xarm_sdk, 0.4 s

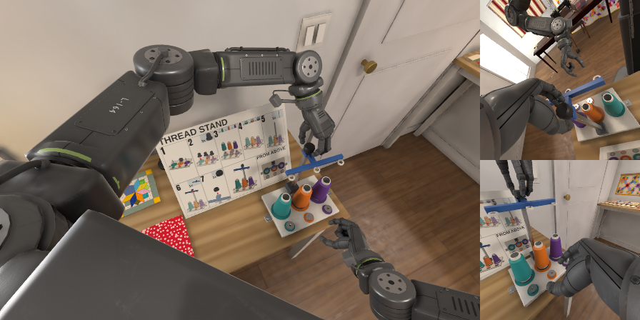R 365 -119 158, 18 63 -76, 96 -27 0, 24, tips 12 13 104, 12 64 105, 5 36 63, -8 34 55, -18 33 50. L 524 -4 271, 0 0 -100, 48 88 0, 34, tips 13 -16 105, 20 -63 105, 5 -63 105, -8 -33 55, -18 -33 49. Base. Head 23 56. Camera 120 26 741, 51 22 -83, 39 -92 0
right.set_servo_cartesian([364.9, -119.1, 158.1, 179.8, -40.5, 74.6])
right.set_gripper_position(257)
right.move_thumb(12.3, 13.4, 104.0)
right.move_index(12.4, 64.4, 104.8)
right.move_middle(5.4, 36.3, 62.6)
right.move_ring(-8.2, 33.8, 55.3)
right.move_little(-17.9, 32.9, 50.0)
left.set_servo_cartesian([523.9, -4.5, 271.3, -180.0, -0.1, 151.5])
left.set_gripper_position(364)
left.move_thumb(12.8, -15.9, 104.5)
left.move_index(20.2, -63.3, 105.2)
left.move_middle(5.1, -62.8, 105.1)
left.move_ring(-8.0, -33.3, 55.1)
left.move_little(-18.2, -33.0, 49.4)
base.move(0.0, 0.0, 0.0)
head.move(22.9, 55.9)

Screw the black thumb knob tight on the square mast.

right.set_servo_cartesian([365.0, -119.2, 158.1, 179.8, -40.4, 74.6])
right.set_gripper_position(259)
right.move_thumb(12.3, 13.2, 104.0)
right.move_index(12.5, 64.2, 104.8)
right.move_middle(5.4, 36.4, 62.7)
right.move_ring(-8.2, 33.8, 55.5)
right.move_little(-17.7, 32.9, 50.0)
left.set_servo_cartesian([524.9, -4.9, 271.0, -180.4, 0.2, 179.9])
left.set_gripper_position(427)
left.move_thumb(12.8, -12.9, 104.5)
left.move_index(20.2, -66.3, 105.2)
left.move_middle(5.1, -65.8, 105.1)
left.move_ring(-8.0, -33.3, 55.6)
left.move_little(-18.0, -33.1, 48.9)
base.move(0.1, -0.1, 0.0)
